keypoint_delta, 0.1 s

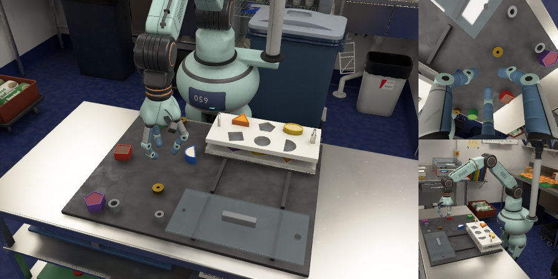R -116 587 726, -2 100 -5, -100 -1 9, 40, tips 0 -28 147, 24 14 147, -24 14 146. Base. Camera 711, 0 61 79, 100 0 0

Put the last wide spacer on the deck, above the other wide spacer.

R453512459498500492499500500t500500500i500500500m500500500
